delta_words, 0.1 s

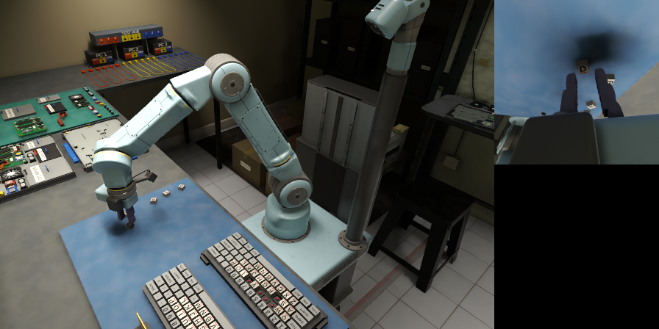R -312 612 652, 1 100 0, -92 1 39, 24. Camera 1508, 0 56 83, 100 -1 0

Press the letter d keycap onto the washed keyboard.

R right 0 tipaway 0
